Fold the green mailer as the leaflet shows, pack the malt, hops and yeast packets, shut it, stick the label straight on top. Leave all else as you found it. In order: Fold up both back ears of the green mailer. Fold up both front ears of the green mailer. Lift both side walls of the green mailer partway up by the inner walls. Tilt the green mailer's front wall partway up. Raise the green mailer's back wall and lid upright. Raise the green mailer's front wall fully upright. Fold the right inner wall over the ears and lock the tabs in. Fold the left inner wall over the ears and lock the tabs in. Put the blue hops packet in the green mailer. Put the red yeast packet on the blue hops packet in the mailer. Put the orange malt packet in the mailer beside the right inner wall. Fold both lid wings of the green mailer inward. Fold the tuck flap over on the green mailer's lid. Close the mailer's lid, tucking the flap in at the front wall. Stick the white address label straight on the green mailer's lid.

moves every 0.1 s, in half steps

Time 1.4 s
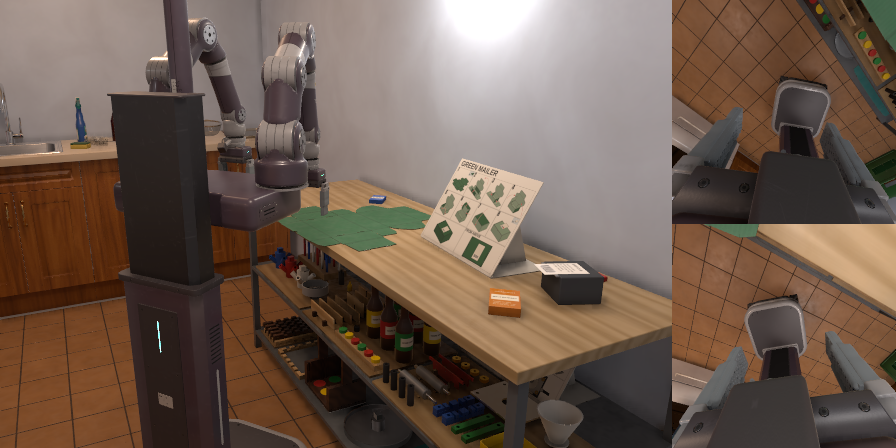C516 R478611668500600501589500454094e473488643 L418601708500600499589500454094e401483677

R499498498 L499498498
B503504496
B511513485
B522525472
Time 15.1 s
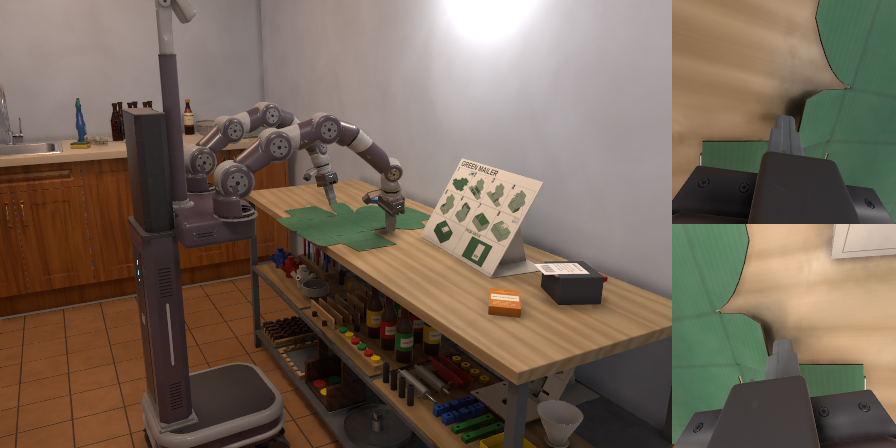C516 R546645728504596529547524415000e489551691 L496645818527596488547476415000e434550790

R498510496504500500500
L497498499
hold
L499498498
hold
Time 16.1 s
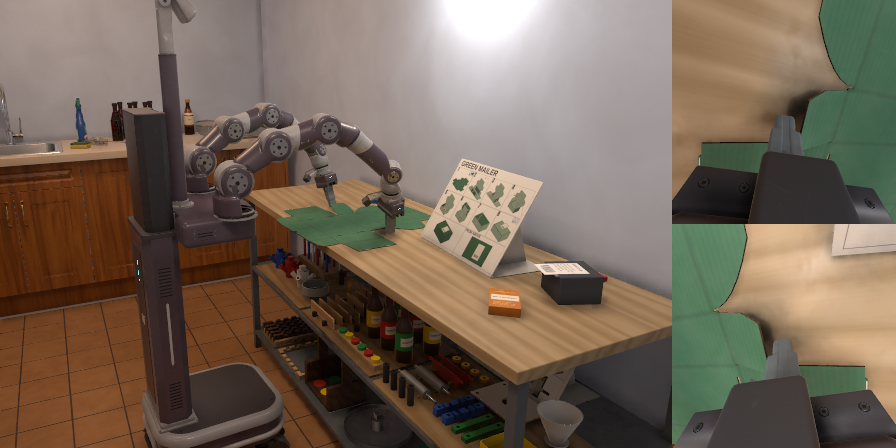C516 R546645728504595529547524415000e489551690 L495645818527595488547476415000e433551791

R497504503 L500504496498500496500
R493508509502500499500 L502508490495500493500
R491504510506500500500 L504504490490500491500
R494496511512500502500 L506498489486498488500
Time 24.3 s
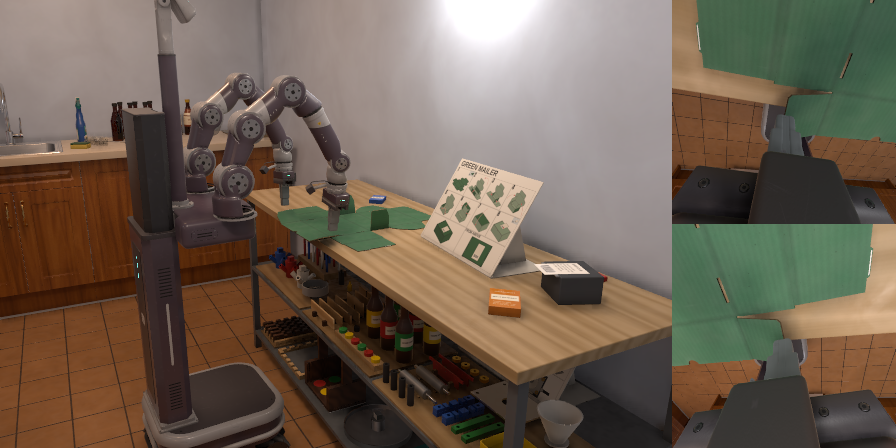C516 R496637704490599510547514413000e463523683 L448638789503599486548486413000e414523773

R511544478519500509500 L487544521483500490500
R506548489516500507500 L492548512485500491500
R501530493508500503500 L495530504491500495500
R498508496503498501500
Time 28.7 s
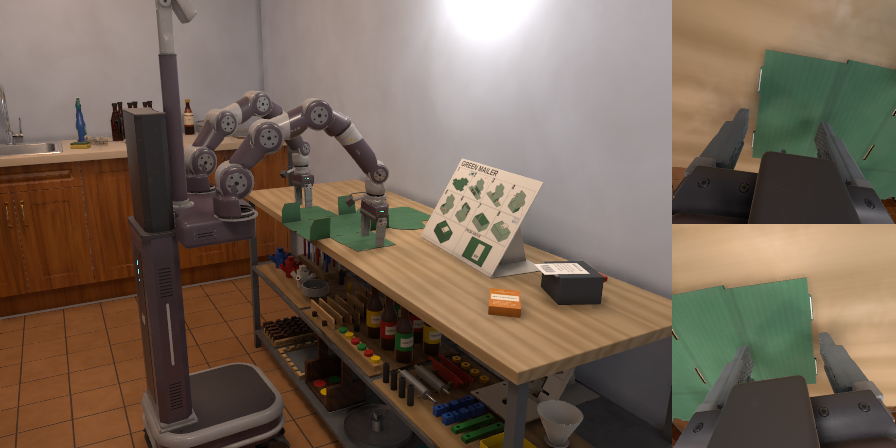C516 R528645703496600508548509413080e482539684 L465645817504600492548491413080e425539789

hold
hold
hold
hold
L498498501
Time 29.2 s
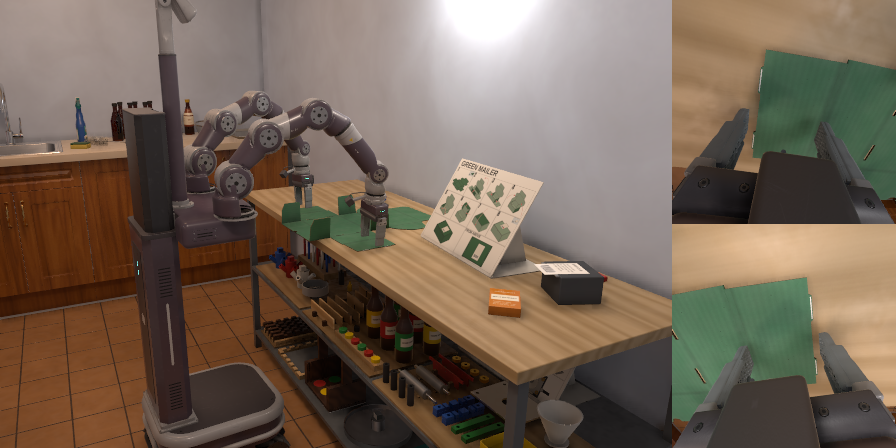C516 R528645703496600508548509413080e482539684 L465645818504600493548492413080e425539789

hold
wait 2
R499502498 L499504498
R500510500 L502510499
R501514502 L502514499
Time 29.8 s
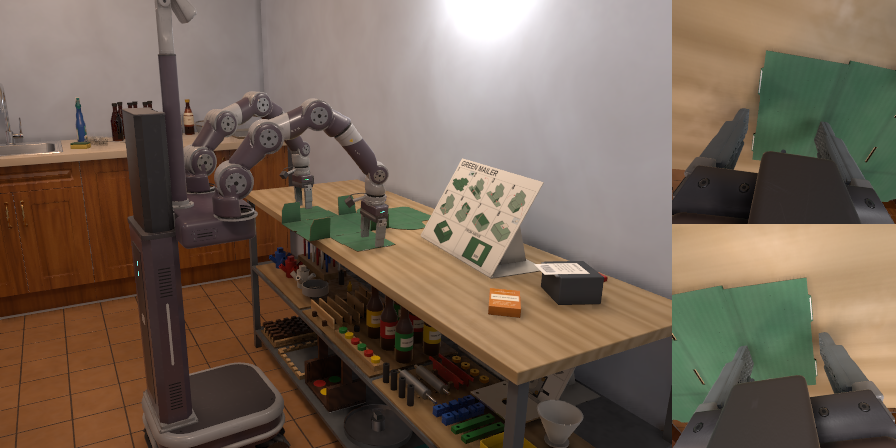C516 R528646703496600508548509413080e483540684 L466646818504600493548492413080e425540790

R501512502499502498500 L501512497499502498500
R500506500 L499508498
R497502499 L497504499500500500500
R497502499
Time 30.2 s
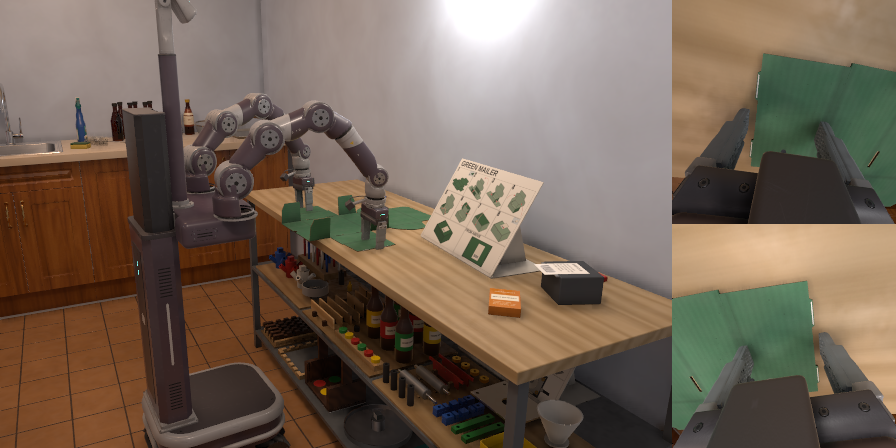C516 R529648704497600508547508412080e484541684 L466648818505600493547491412080e426542790

hold
R497502499
L497500499
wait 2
R496500502502500504500 L498500494
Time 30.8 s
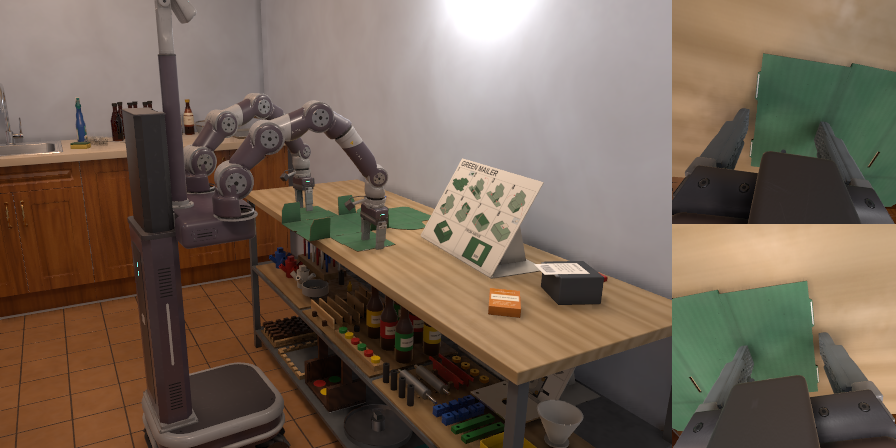C516 R529648704497600507547508412080e484541685 L466648818505600493547491412080e426542790

R495498504 L499500492498500501500
R494498507 L500500489
R492500508 L502500490
R495500504
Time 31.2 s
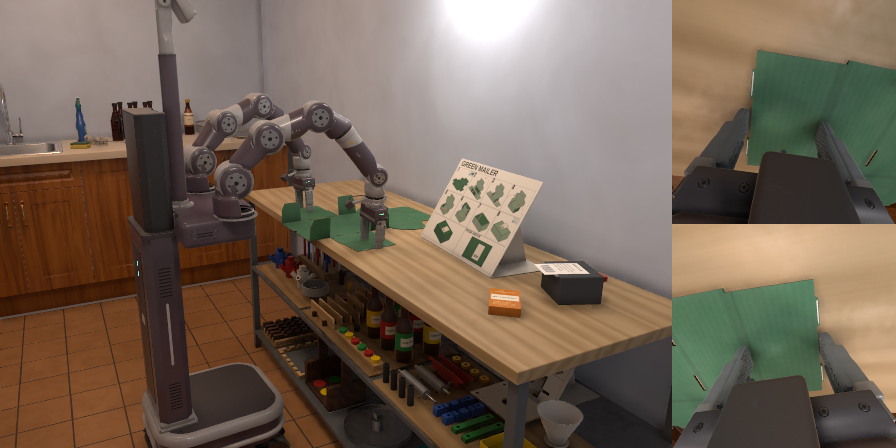C516 R528648705496600508547509412081e483541685 L466648816504600492547491412080e426542790

L500498496
hold
hold
R496500502 L499500498
R497500503
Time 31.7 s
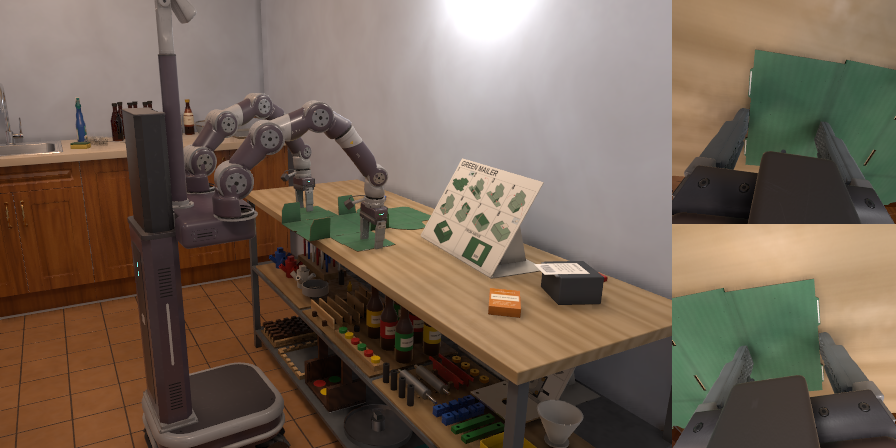C516 R528648705496600508547509412081e483541685 L467648816504600492547491412080e426542789

hold
hold
R496494502 L500494496
R497488503503498501500 L500488496
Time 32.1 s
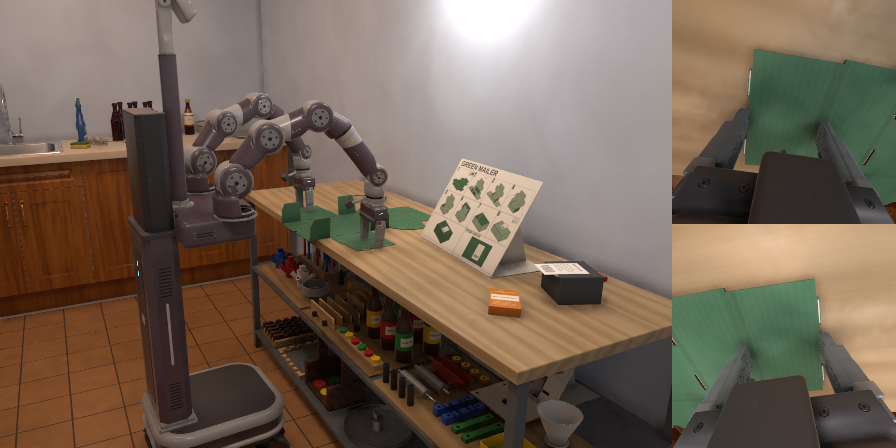C516 R528647705496600507547509412082e483541685 L467648816504600492547491412081e426541789

R497482503 L500482496
R495480504504500500500 L500480496497500497500
R495478504507500501500 L501478493496500495500
R494476507508500503500 L503476492495500493500
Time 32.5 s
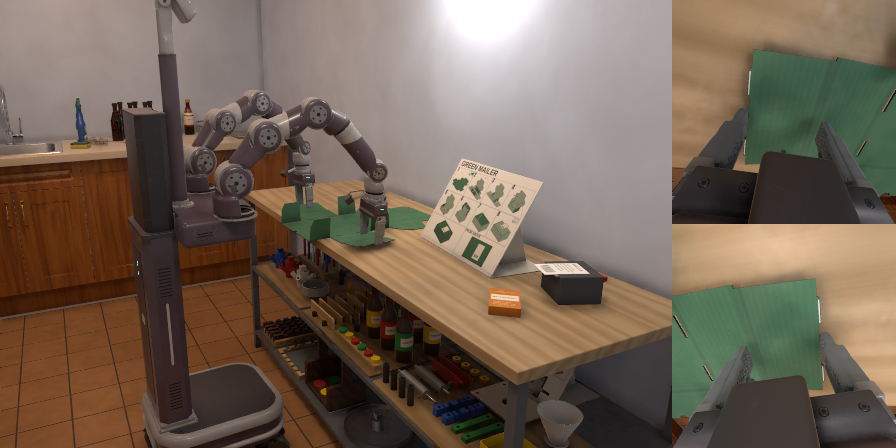C516 R528643706495599510547511413082e482539684 L467644815506599491547489412082e425539788

R493474509512500502500 L504474490492498490500
R494472511517502499500 L506472489490498487500
R490468513520502501500 L505468485489498485500
R489464515522502500500 L508464482489498483500
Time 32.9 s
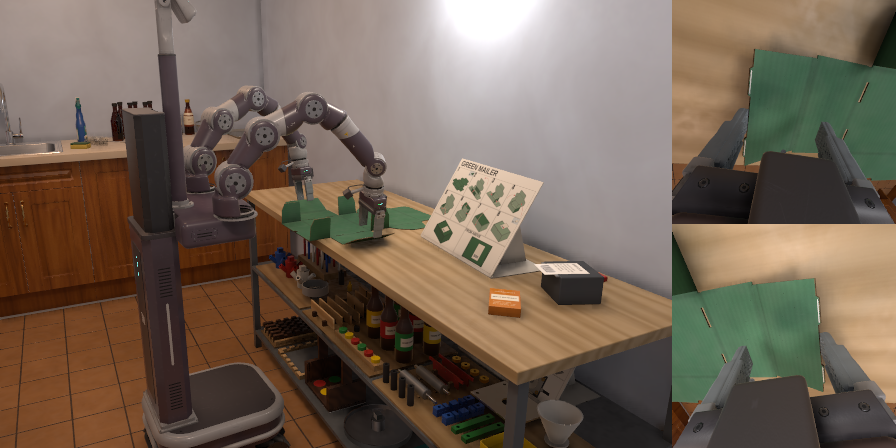C516 R526636708495598521547521414081e479535681 L468637813515598485546480414080e421535788

R487464521521504498500 L511464478490496480500
R489464520520504496500 L509464481492496480500
R486468519519504494500 L509468479494496481500
R488472518518506492500 L509472479497496482500
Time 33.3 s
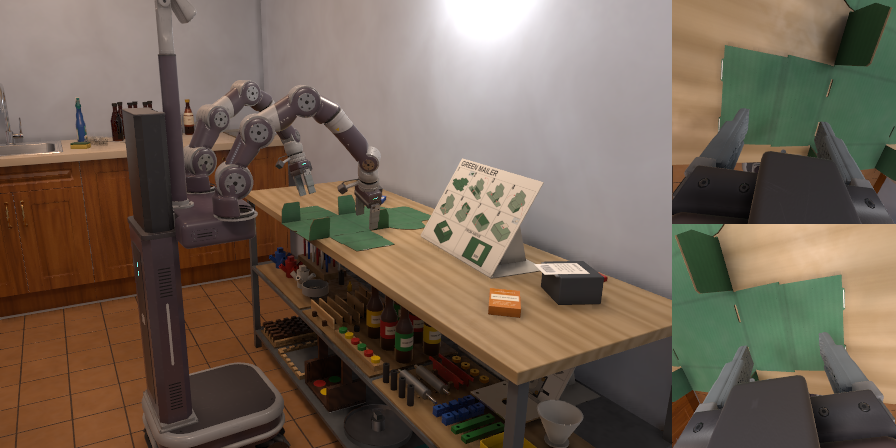C516 R524629712500593535545532416080e474530679 L470630809530594481545469416080e416530785

R492478512514504492500 L505478487498496484500
R499484498510504494500 L497484499499496487500
R511492478510504494500 L488492522501496487500
R522502459512504493500 L476504540501496487500
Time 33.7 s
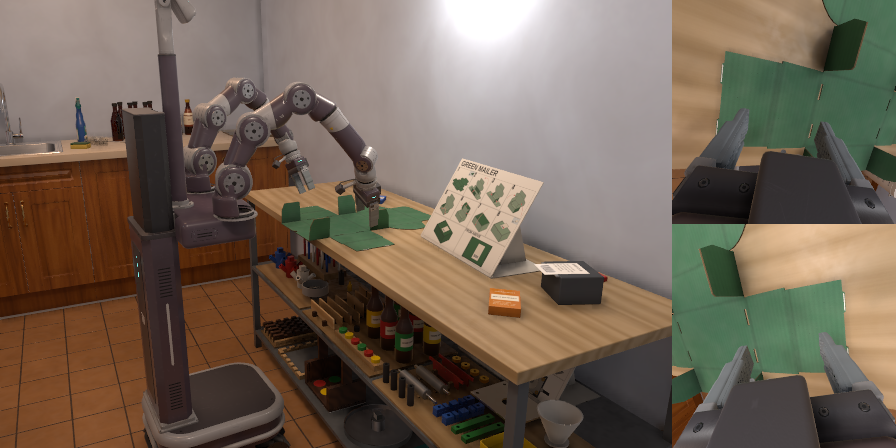C516 R525627710506590544544537418080e472527676 L469628811540590482544464418080e412527785

R524524453512504493500 L473524544499496487500
R520544459512504493500 L477544538499496487500
R511554478511504495500 L488554522497496488500
R503552492509504496500 L494552507496496491500
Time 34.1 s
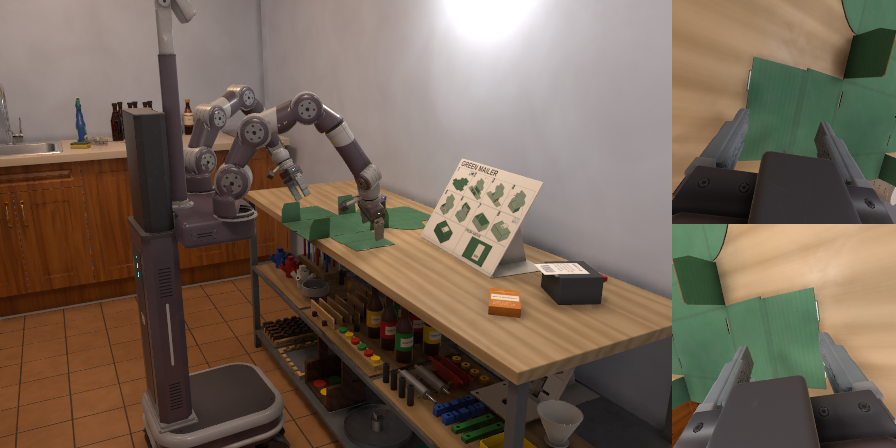C516 R529636703511586551544542420080e477534670 L466636818548586481543459420080e410534793

R498530496 L496530502
R497508497 L497508499501498497500
L497498499
hold
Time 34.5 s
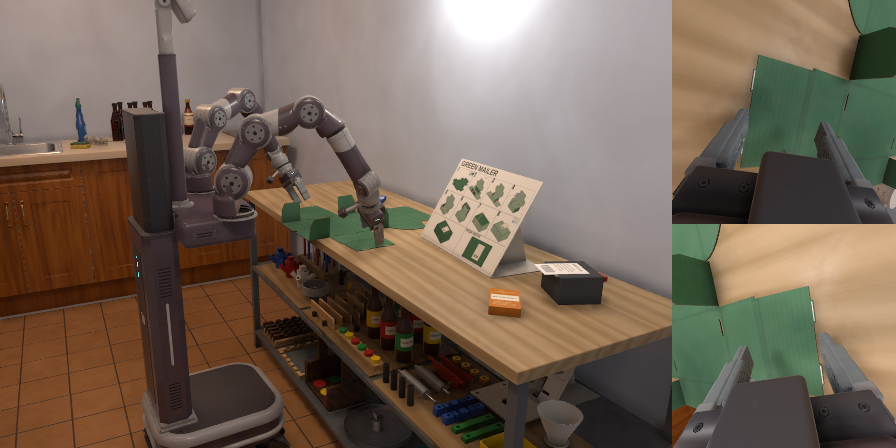C516 R529640703512584552543543421080e479537669 L465640818550584482543457420080e410537794

R498500501498500501500 L500500500501500502500
R497504503485498506500 L500504500504504516500
R497510503472496510500 L500508500510506528500
R497512503465494510500 L500512500512506534500
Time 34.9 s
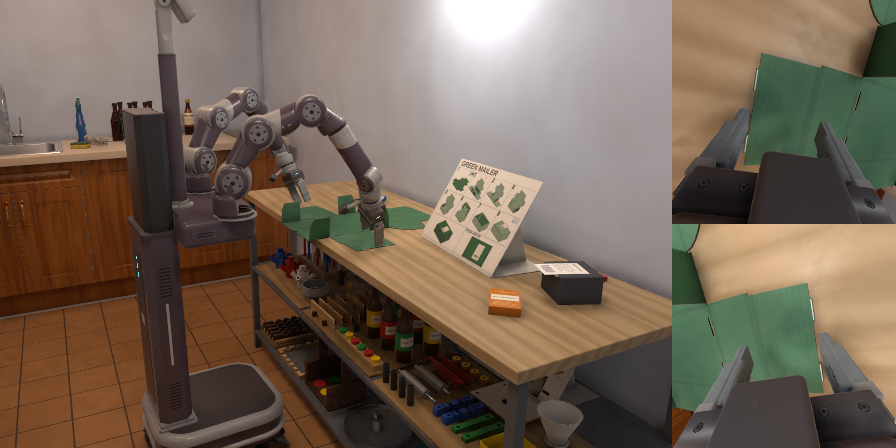C516 R529641704507592540543533416080e480536673 L466642818537592485546468417080e413536793

R497512503464494508500 L500512500512506534500
R496510502466494507500 L501510502511508532500
R496510502467494509500 L501510502511506532500
R497514503469494509500 L499514498510506530500
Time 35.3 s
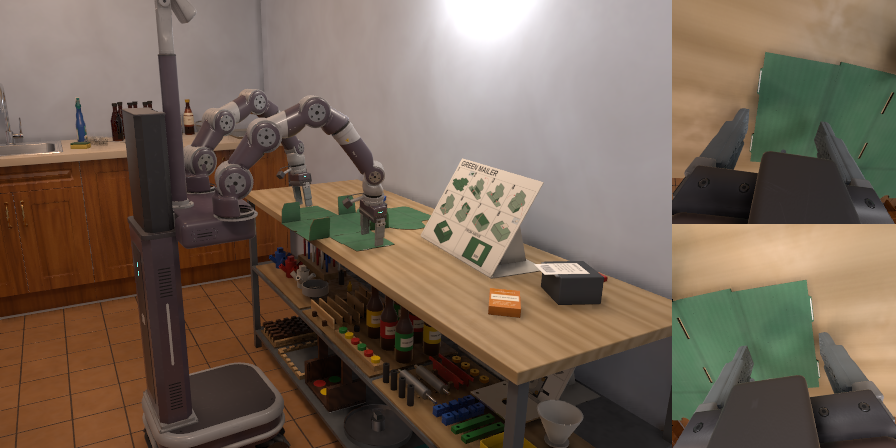C516 R528644704499599515546514412080e481537681 L466645818512599491547487413080e422538791

R497516503474496506500 L499516498508504525500
R496514502484498504500 L499514498506502515500
R496512502 L498512496
R495508504 L501508493
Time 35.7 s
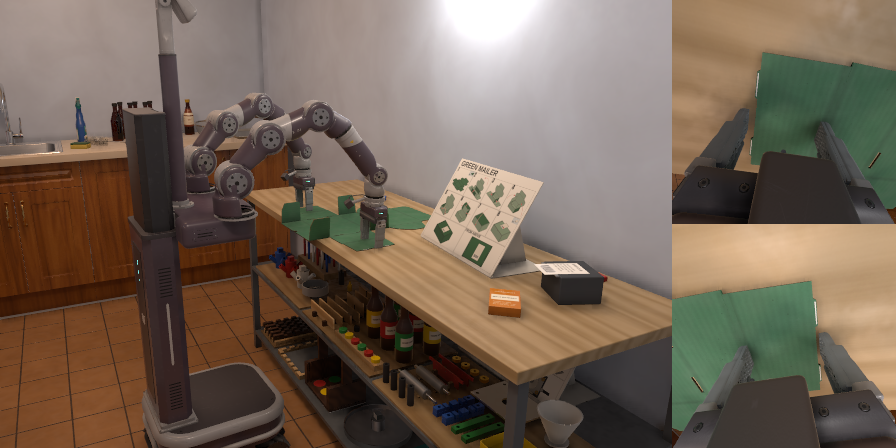C516 R528648705496600505547506412080e483541686 L466648818503600495547494412080e426541790

R494502507 L503504492
R495500504 L501500493
R496500502
R496500502 L501500497
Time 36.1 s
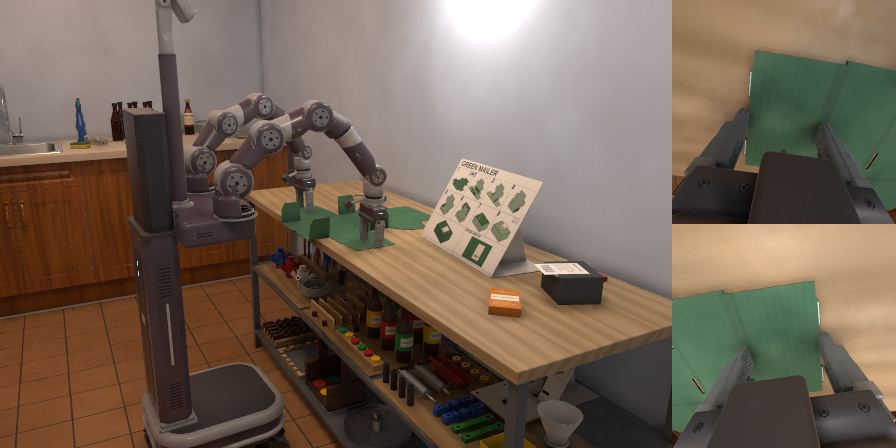C516 R528648706497600505547506412081e483541687 L467649817503600495547494412080e427542789

R495500504 L500500496
hold
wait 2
R496498502 L500498496
R496496502 L501496497
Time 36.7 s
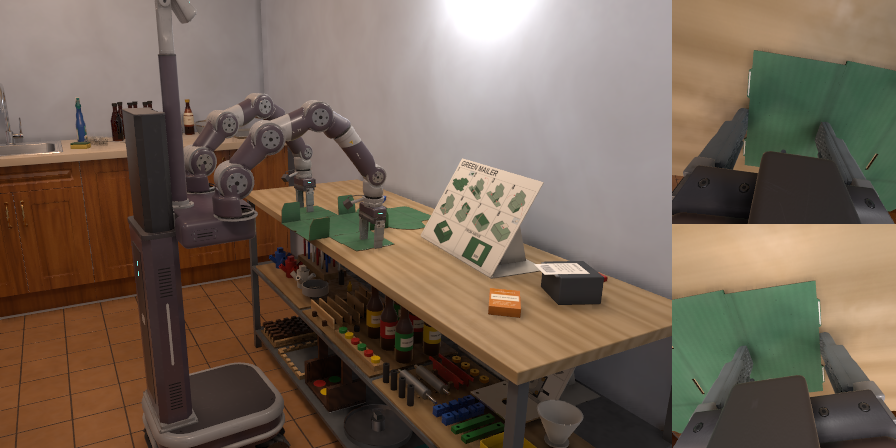C516 R528648706497600505547506412082e483541687 L467649817502600495547495412081e427542789

L499494498
R496494502 L498494496
R496492502 L498492496
R497490503503500501500 L500490496497500499500
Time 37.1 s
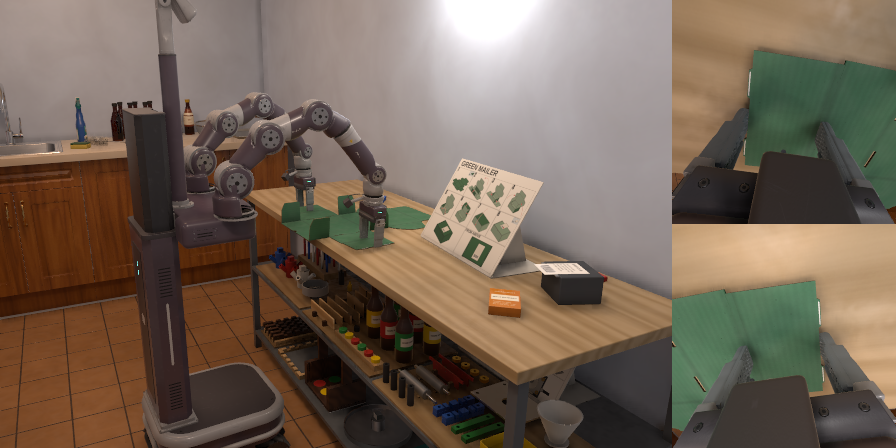C516 R527647706497600505547506412082e483541687 L467647817503600495547494412081e427541789

R495486504505500502500 L500486496495500498500
R495484504505500502500 L500484496
L500490496497500497500
hold
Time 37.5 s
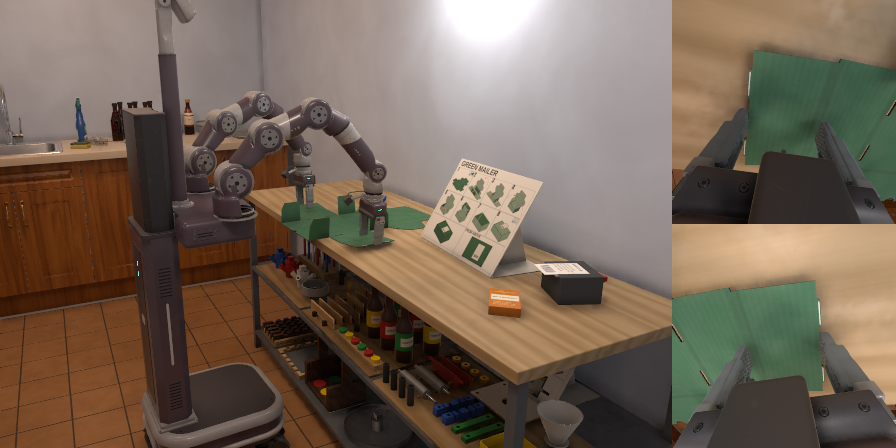C516 R527645706496600507546508412082e482539686 L467645817504600493546492412082e426540789

L500498496
hold
R496496502503500501500
R497490503505500502500 L501490493497500497500
R495482504507500501500 L501482493494500496500
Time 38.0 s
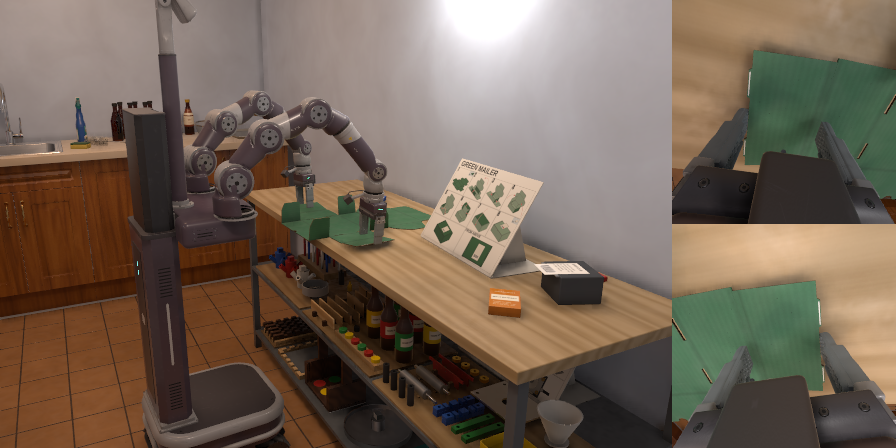C516 R527644707495600508546509412082e482539686 L467644817505600492546491412082e425539789

R494476507512500502500 L502476490492500492500
R493472509515500500500 L504472490491498489500
R492468512520502501500 L505468485489498485500
R491466515522502500500 L506464482488498481500
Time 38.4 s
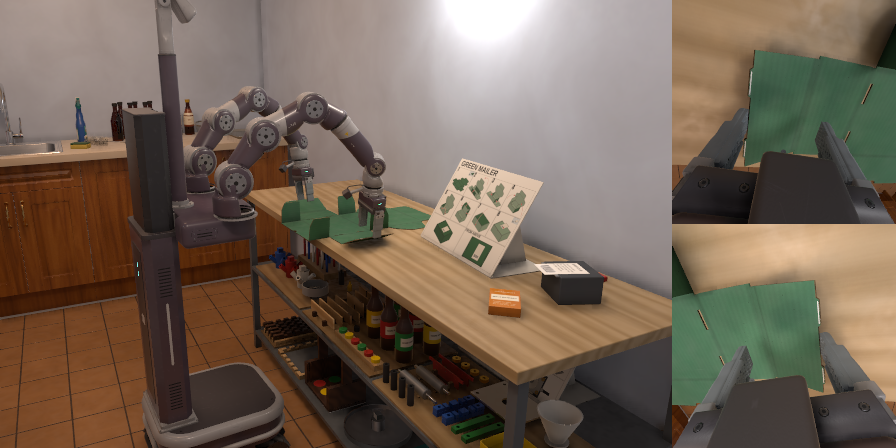C516 R526637708496598519546519413082e479535683 L468638815514598487546482413082e422535788

R488464518523502497500 L509464479488496481500
R487464521522504495500 L509464479490496480500
R487466521522506495500 L509466479493496479500
R487468521519506494500 L508470477496496480500
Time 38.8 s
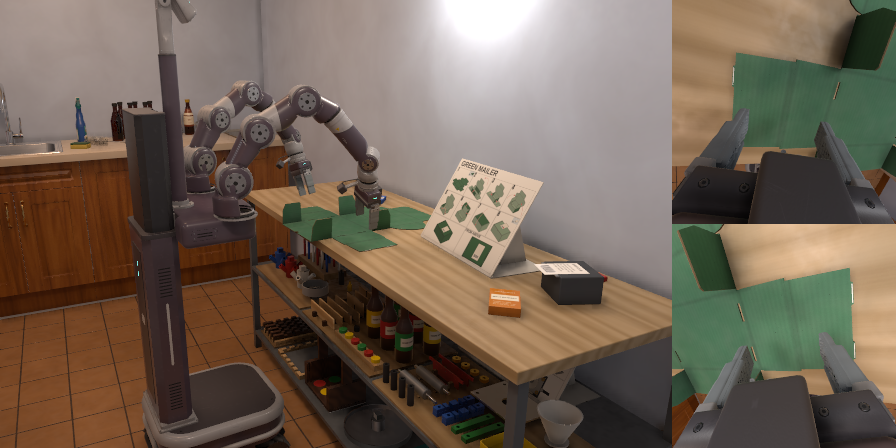C516 R524630713500594535544531416080e474529680 L470631810529594482545470416080e416530786

R491476515514504492500 L506476482498496484500
R495482504510502494500 L501482493499496487500
R509488481510504494500 L490488517499496487500
R520500459512504493500 L477498540500496485500
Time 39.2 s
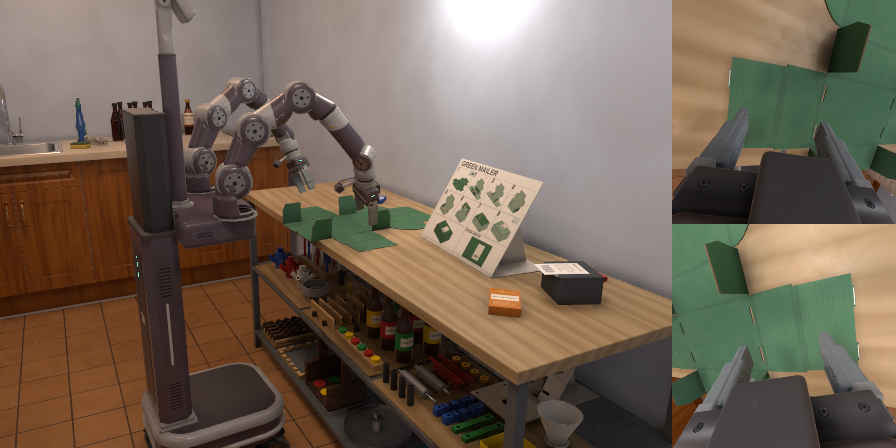C516 R525627711507590543543536417080e471527677 L470627812539590482544465417080e412527785

R523524451512504493500 L473522546500496485500
R521544457512506493500 L476544542499496487500
R513556475511506495500 L485558526497496488500
R503552492509504496500 L493554509498496490500
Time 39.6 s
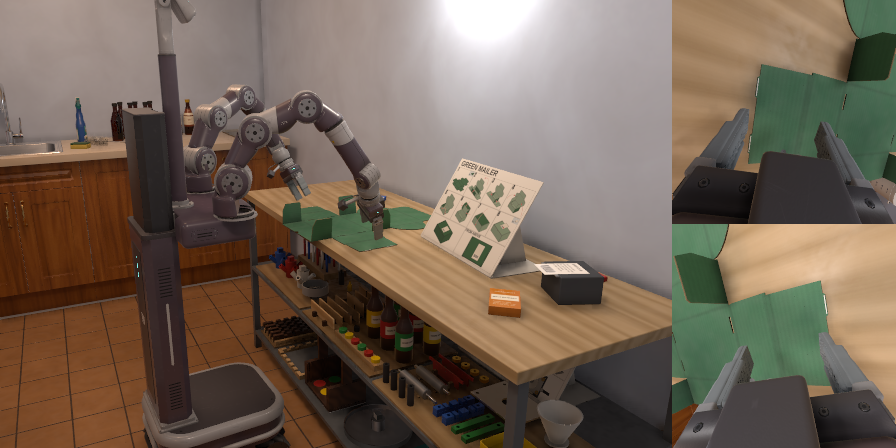C516 R529637704512586550542542419080e477533671 L466638819549586482542459419080e410534793

R499530498 L498532501
R497508499 L497508497499498498500
R497500497502500499500 L497498497
R497498499
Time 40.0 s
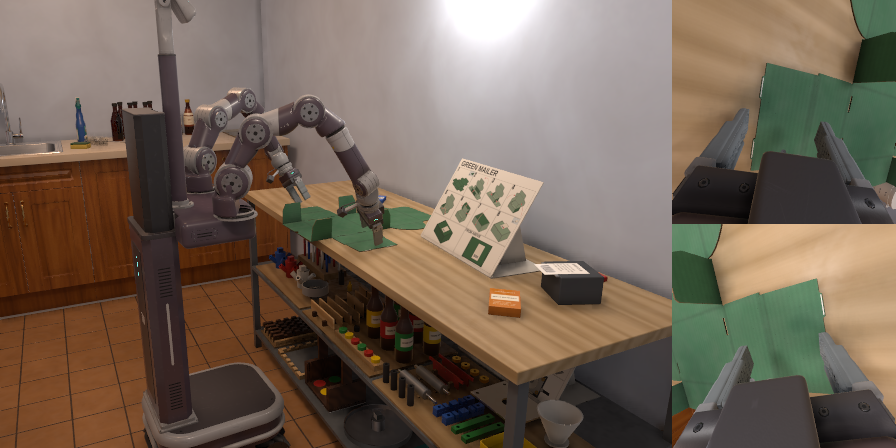C516 R529640704513585552542543420080e479536670 L465640819550585482543458420080e410537795

hold
R499498498498500501460 L498500501501500502460
R504502490484498504460 L494502507506502515460
R511504478472494505460 L490504513511504526460
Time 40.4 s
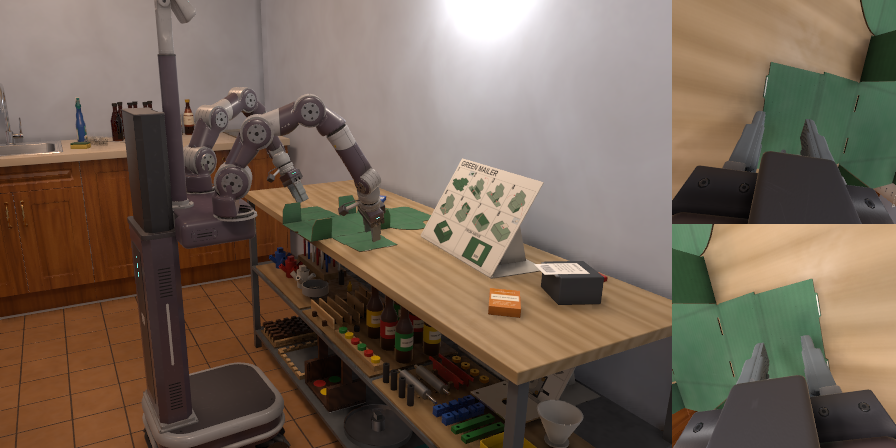C516 R529640702510589545542537418030e479536671 L465641820544589484545464418036e411536795

R515506474466494506460 L490506517513504531460
R517508473466494506500 L488506518514504533464
R517506473466494507500 L487506516513504531500
R515506472466494507500 L487506516513504531500
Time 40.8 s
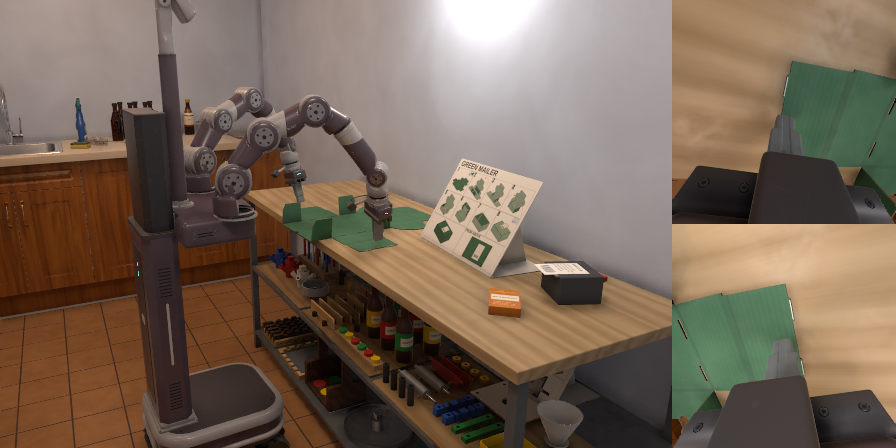C516 R533642697504598522545518413000e482536675 L462643824520598492548483414000e417536793

R515508474466494506500 L488506518514504533500
R515510474466494506500 L488510518513504531500
R508518484476496504500 L491518510509502522500
R502526495487498501500 L494526502505500511500
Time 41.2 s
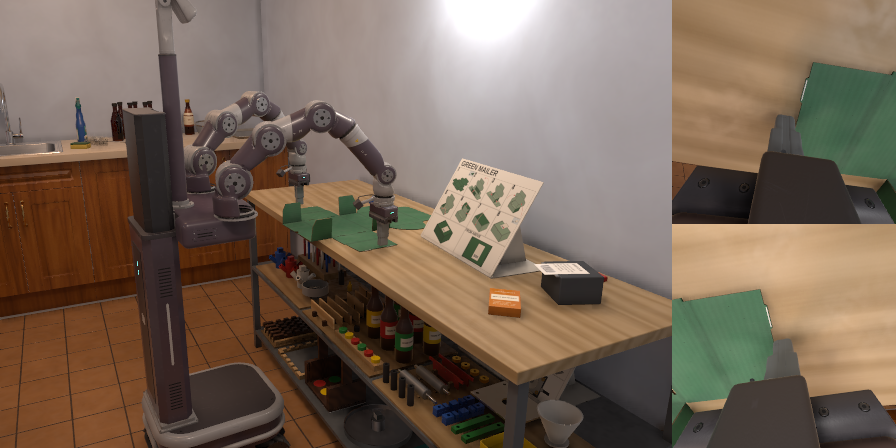C516 R536646693500600501548501412000e485541680 L461646827501600499548499412000e423540793

R496522502 L498522496
R495514504 L501514493
R495508504 L501508493
R495502504 L501502493
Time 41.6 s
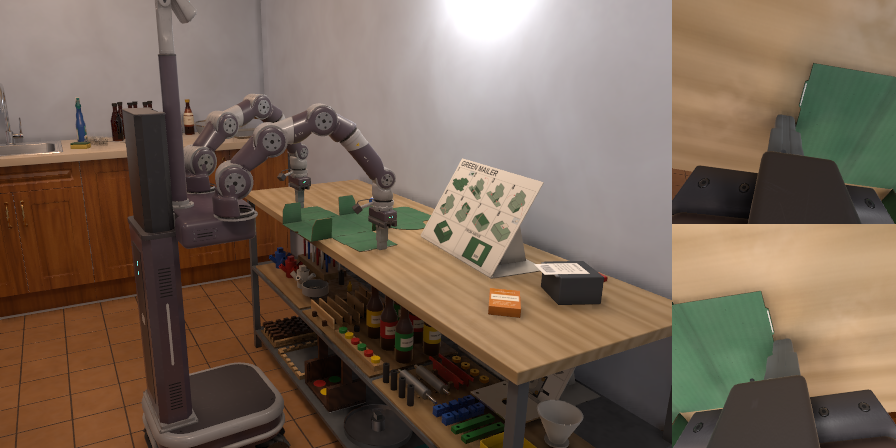C516 R536649694500600500548500412000e487543681 L461649826500600500548500412000e425542793

R495500504
L498500496
L498500496
R497498503 L500498496
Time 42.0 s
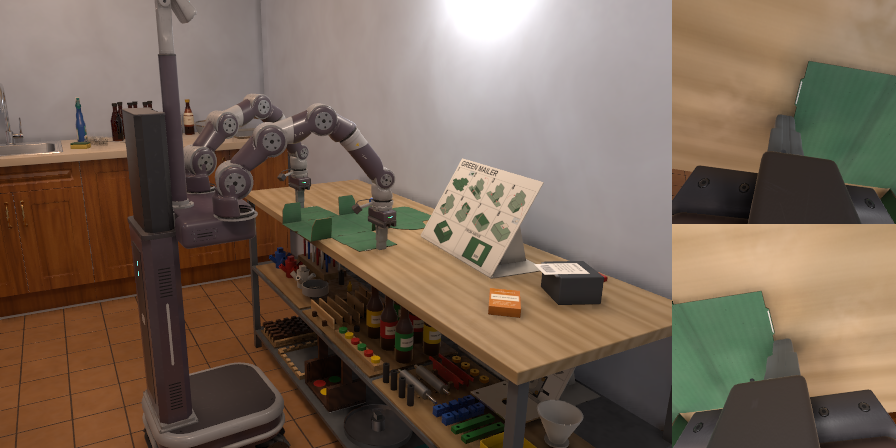C516 R535649694500600500548500412000e486543682 L461649826500600500548500412000e425542793

hold
hold
hold
R496490502 L498490496
R494482502 L500482496
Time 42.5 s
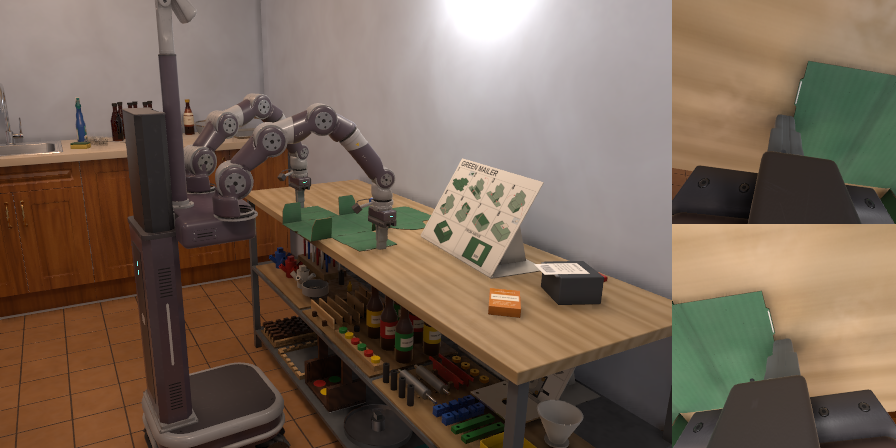C516 R536648694500600500548500412000e486543682 L461649826500600500548500412000e425542792

R493474505 L502472495
R494466507 L503466492
R492460512501500502500 L505460487
R488456518 L508458482
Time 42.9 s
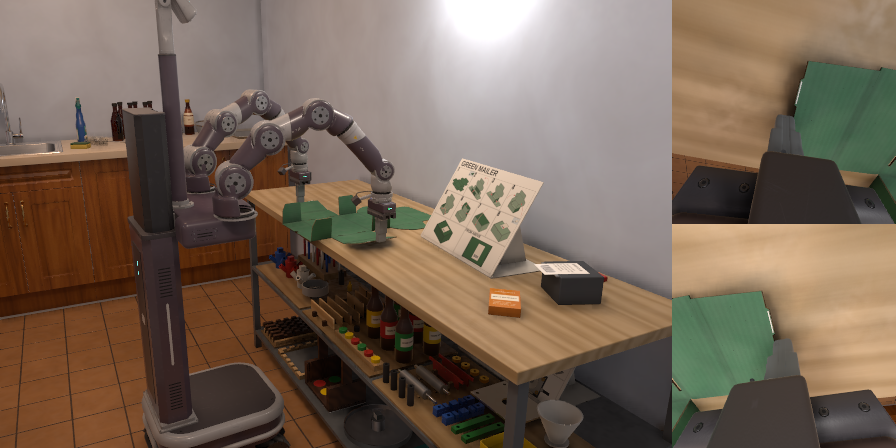C516 R535641695500600500548499412000e483539682 L462642825500600500548501412000e423538790

R486456523 L511456474
R483458527 L514458471
R480464530 L517462467
R482470529 L516470470
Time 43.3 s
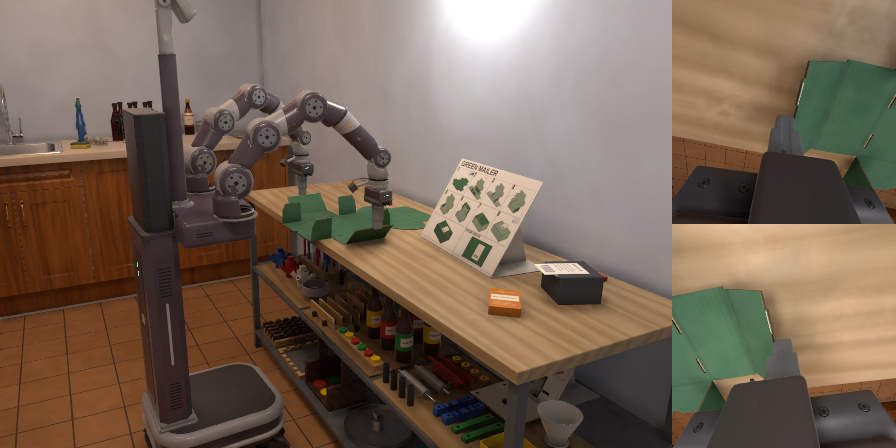C516 R532632700500600499548499412000e479533684 L465633819500600500548501412000e422532785

R491472515504500500500 L507472484498500496500
R499474498510502498500 L498474501496500491500
R500486496523502497500 L497486503492498480500
R497498499530504494531 L498498501489496472531
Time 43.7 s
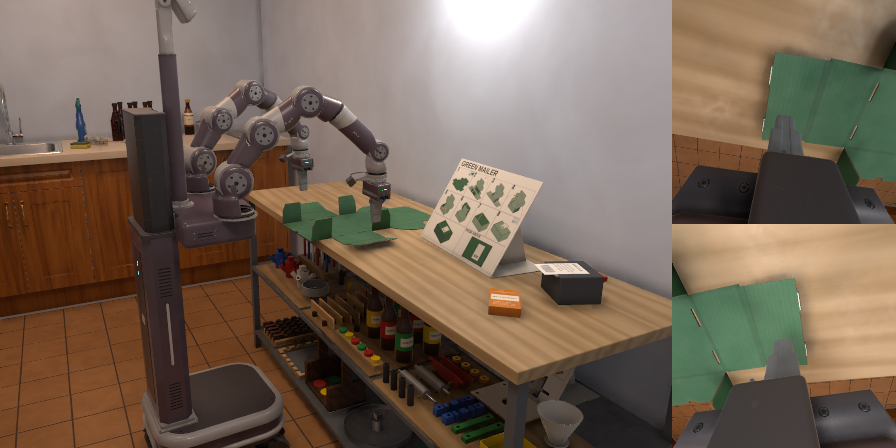C516 R531628702501600508547507412000e476530681 L466629818508600497549494413000e419529784

R497502499524504495500 L497502499491496478500
R499500498514502497517 L498500501495498487517
R500500500510500498500 L500500500496500491500
R498502501510500498506 L499500498496500491506
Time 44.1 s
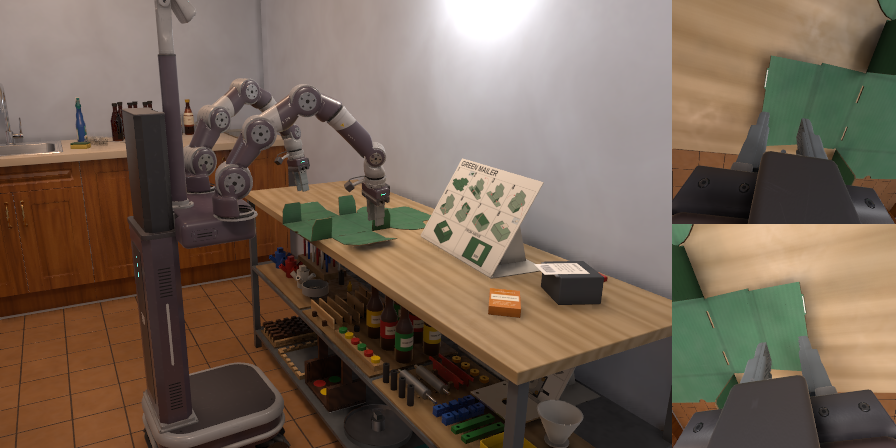C516 R531628702504598521546517413035e475529677 L466629818520598492549483414035e415528786

R498502501508502499500 L498500496496498491500
R498500501510502498539 L498502496496498491539
R496504502520502496500 L498506496492498482500
R494510502529504497500 L500510496489496472500
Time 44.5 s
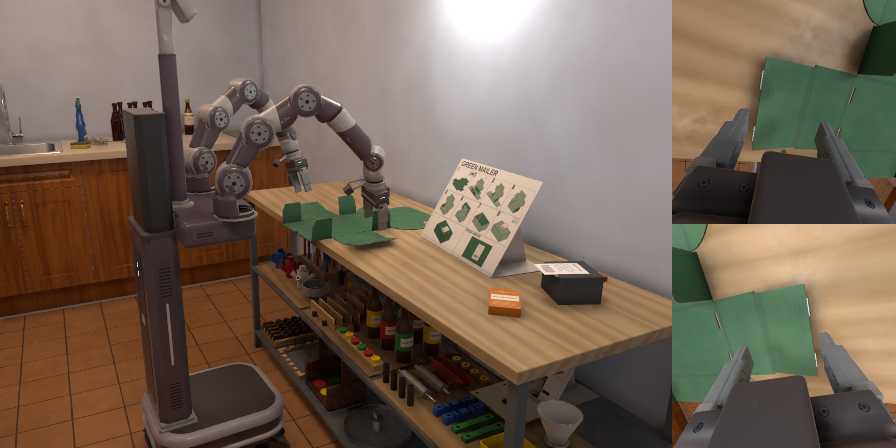C516 R531629702506595531545525414080e476529675 L466630817530595488548475416080e413528787

R494518502533504495500 L499516498490496470500
R498526501529504492500 L499526498490496472500
R500538500521504493500 L499540498493496479500
R498542501512504497500 L499544498495496489500
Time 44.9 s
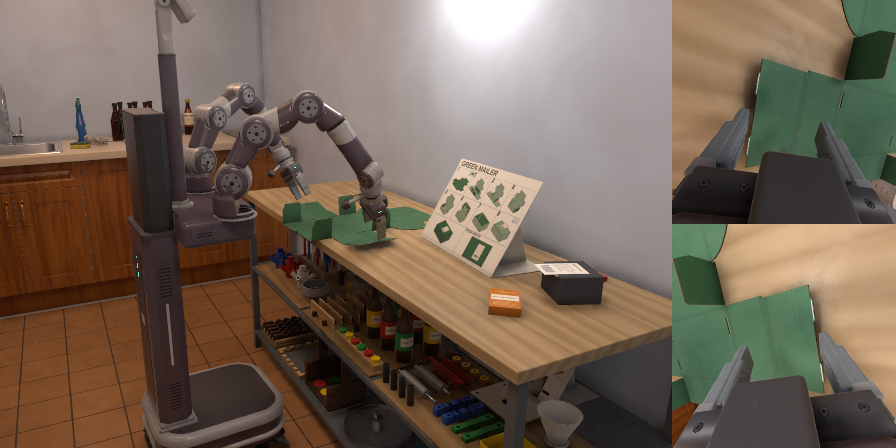C516 R531636703511586550544541420080e479534670 L466637817548586483544460420080e411533792

R497528499 L499528498498498494500
R497508499502500499500
hold
hold
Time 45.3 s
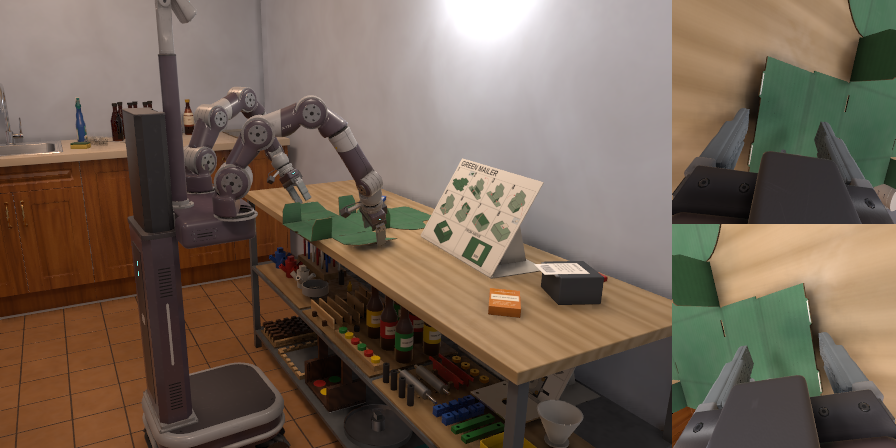C516 R531640703512585552544543421080e480537669 L466640817551585483544458421080e411536794

hold
hold
R498506505497494514500 L502506495491508510500
R495512509493488525500 L505512491482512518500
